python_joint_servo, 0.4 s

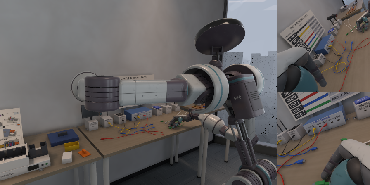R joints 21 25 4 107 68 -60 21, 631 -207 819, 0 82 -57, 100 -4 -4, 10, tips 21 37 153, 23 79 155, 9 55 93. L joints 58 95 -38 108 -55 48 129, 596 481 1088, 16 -10 -98, -60 78 -18, 10, tips 22 -37 154, 23 -79 155, 9 -55 93. Torso joints 481. Base. Camera -472 917 1425, 81 -55 -18, -56 -83 0
right.servo_j([0.360, 0.430, 0.062, 1.874, 1.195, -1.044, 0.362])
right.gripper.move(0.010)
right.move_thumb(0.021, 0.037, 0.153)
right.move_index(0.023, 0.079, 0.155)
right.move_middle(0.009, 0.055, 0.093)
left.servo_j([1.011, 1.651, -0.665, 1.889, -0.957, 0.846, 2.243])
left.gripper.move(0.010)
left.move_thumb(0.022, -0.037, 0.154)
left.move_index(0.023, -0.079, 0.155)
left.move_middle(0.009, -0.055, 0.093)
torso.move(0.481)
base.move(0.000, 0.000, 0.000)

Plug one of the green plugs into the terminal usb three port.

right.servo_j([0.359, 0.429, 0.060, 1.866, 1.197, -1.038, 0.354])
right.move_thumb(0.022, 0.037, 0.153)
left.servo_j([1.011, 1.650, -0.664, 1.889, -0.959, 0.847, 2.244])
left.move_index(0.022, -0.079, 0.155)
